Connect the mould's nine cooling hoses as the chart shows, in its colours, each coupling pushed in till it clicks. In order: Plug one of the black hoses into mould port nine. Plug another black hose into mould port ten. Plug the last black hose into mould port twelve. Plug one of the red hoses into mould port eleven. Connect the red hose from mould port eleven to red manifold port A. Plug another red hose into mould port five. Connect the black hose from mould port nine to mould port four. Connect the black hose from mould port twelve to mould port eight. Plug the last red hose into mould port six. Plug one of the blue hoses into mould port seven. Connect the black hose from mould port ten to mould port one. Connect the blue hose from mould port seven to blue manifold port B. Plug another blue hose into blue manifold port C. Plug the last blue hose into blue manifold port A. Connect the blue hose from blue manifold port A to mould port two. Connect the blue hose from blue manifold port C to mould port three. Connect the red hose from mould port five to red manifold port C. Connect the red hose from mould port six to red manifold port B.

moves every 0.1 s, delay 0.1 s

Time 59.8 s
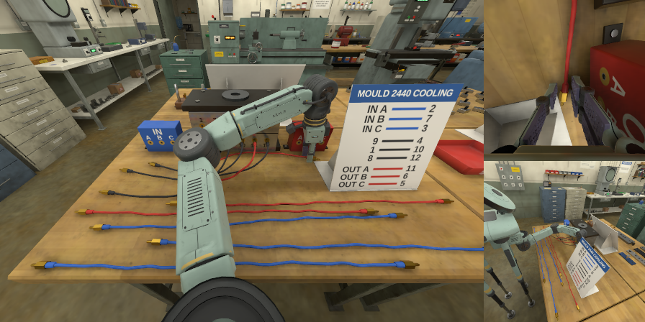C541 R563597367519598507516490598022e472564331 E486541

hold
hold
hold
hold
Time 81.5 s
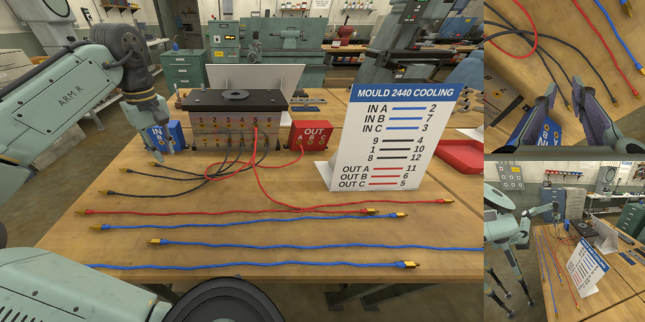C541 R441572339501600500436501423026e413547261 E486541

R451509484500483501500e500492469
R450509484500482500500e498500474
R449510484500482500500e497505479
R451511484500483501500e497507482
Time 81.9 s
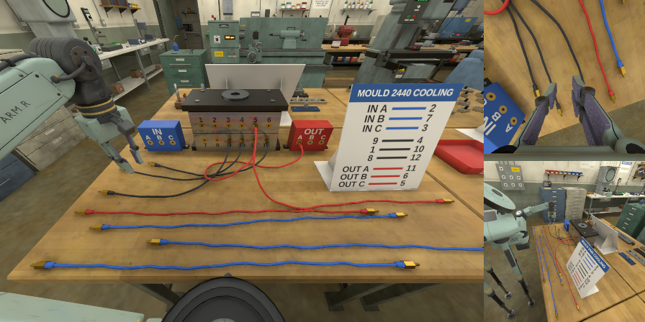C541 R419576332501600500458500409026e412546247 E486541

R454512484500484501500e498506485
R465516488500488500500
R482521494500494501500
R494518499500498501500
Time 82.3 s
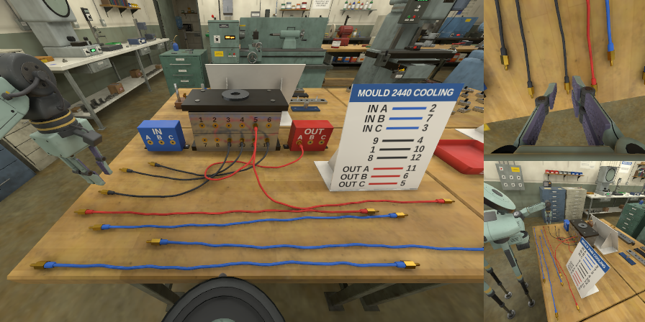C541 R401582326501600500480500402026e411549241 E486541

R499508500
hold
hold
R500501500500499500500
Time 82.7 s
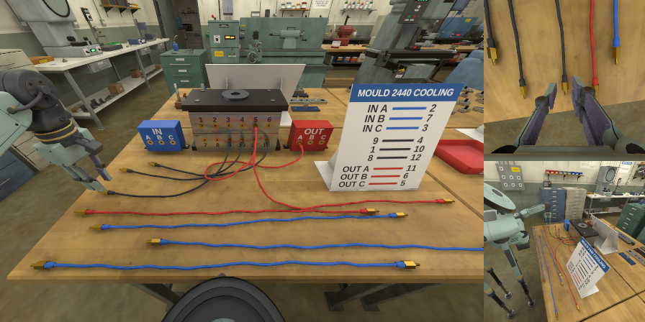C541 R399586325500600500482500402026e410551239 E486541

R501508500500497500500
R501516499500496500500
R501521499500496500500
R501521499500497500500e498507496
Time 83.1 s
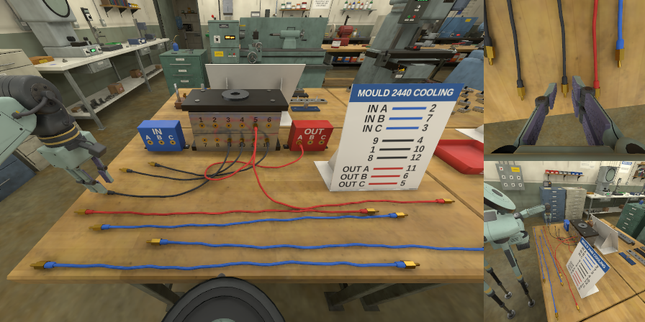C541 R399590325500600500485500401026e410553239 E486541

R501517500
R500511500
R500506500
hold
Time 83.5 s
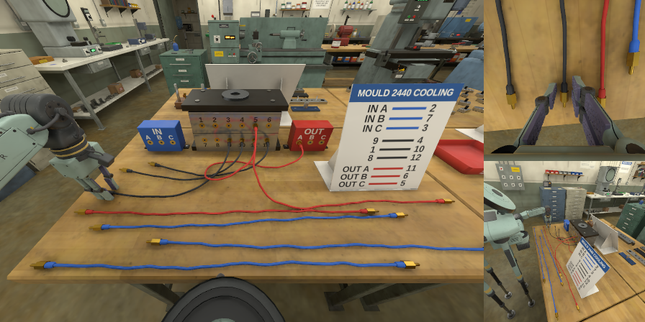C541 R399597325500600500488500401026e409556237 E486541

R500501500500500500490
R500501500500500500474
hold
hold
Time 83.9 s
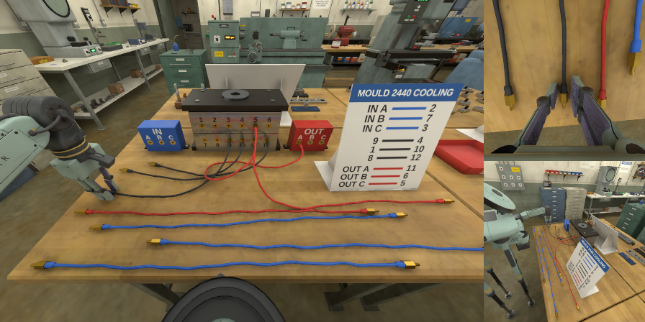C541 R399597325500600500488500401019e409556237 E486541

hold
hold
hold
hold
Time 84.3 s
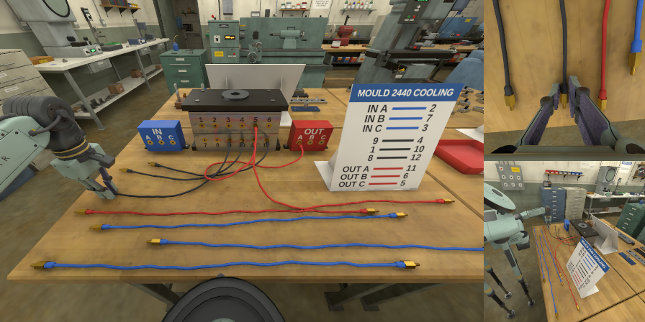C541 R399597325500600500488500401014e409556237 E486541

R500488500
R501474501
R508462503500503500500e506480508
R518460506500507500500e507478511
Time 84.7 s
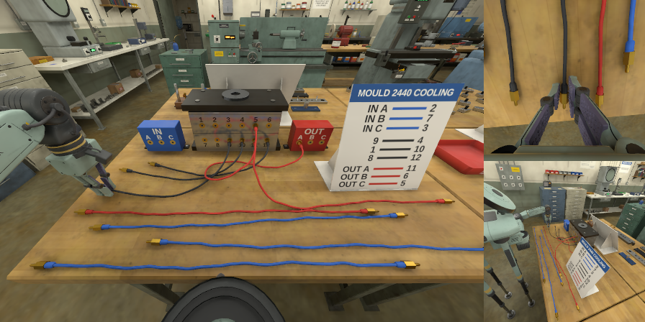C541 R399592325500600500488500401014e409554238 E486541

R531467510500513500500e506482514
R540480513500517500500e503490516
R545488515499519500500e502493519
R547491516499519500500e503494521
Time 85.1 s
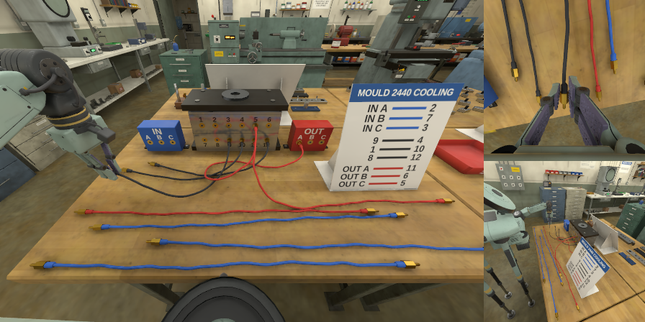C541 R411579329500600500471500404014e412547243 E486541

R547492516500519499500e503495522
R546492516500519499500e504496523
R546492516500519499500e505496526
R546493515500519499500e506496527
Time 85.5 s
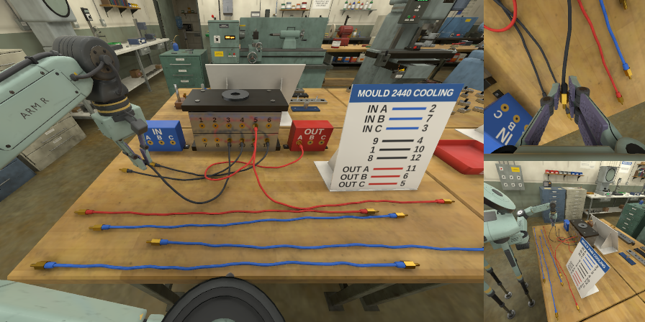C541 R432575336500600500445500416014e413544253 E486541

R546492515500519500500e507495528
R547491516500519500500e509495531
R547492516500519499500e512494533
R546493516500519499500e513495532
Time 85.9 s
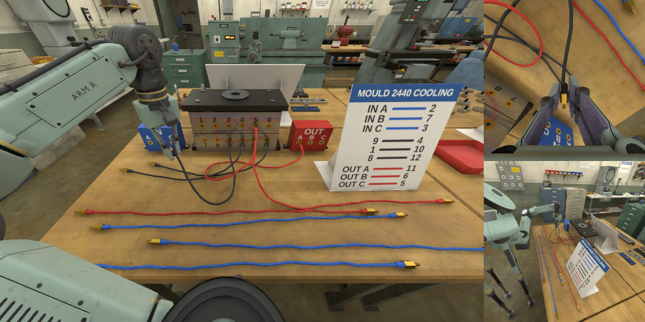C541 R451572343499600500424499435014e417542266 E486541

R546492516501519499500e515495533
R546492515501519500500e517495533
R546492515500519500500e520495533
R547492516500519500500e523495534
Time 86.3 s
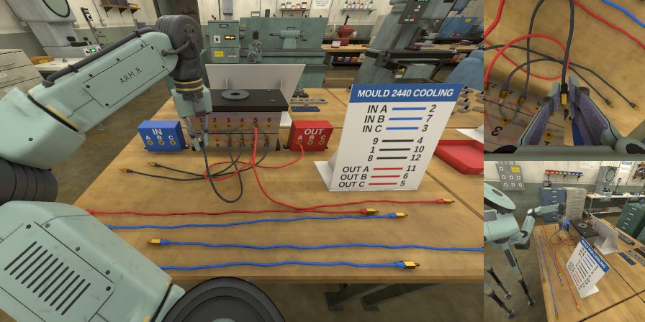C541 R471568350500600500409500459014e423539280 E486541

R547492516500519499500e525496533
R546493516501519499500e526497532
R540498518501516500500e525499530
R531504521501513500500e523502527
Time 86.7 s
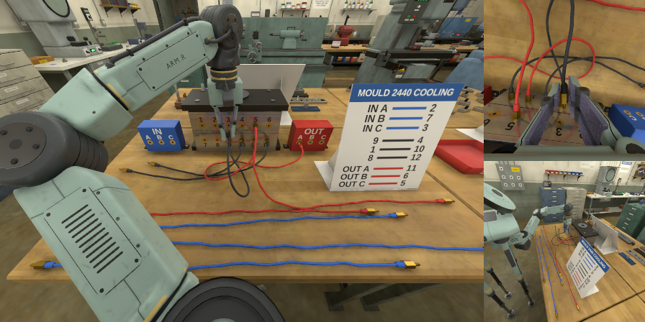C541 R491565356500600499401500487014e434537295 E486541

R519510522500508499500e516506520
R507513520
R501509512
R500503504501500500500
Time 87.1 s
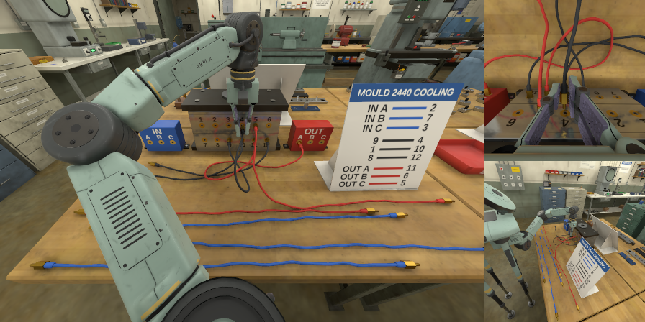C541 R500568365500600499400500499014e442539304 E486541

hold
R500500500
hold
hold
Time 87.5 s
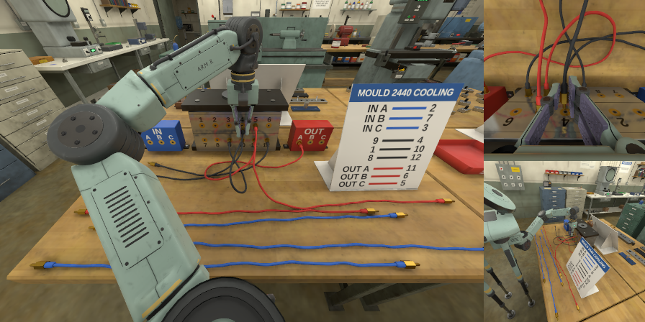C541 R500569366500600500400500499014e442539305 E486541

R499501503
R497502506500500501500
R498502508
R500500508
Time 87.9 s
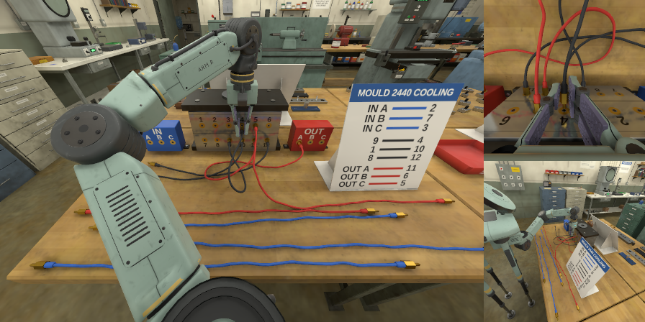C541 R499570368499600500400499500014e442540305 E486541

R500500509
R499500509
R499500510
R500500510501499500500
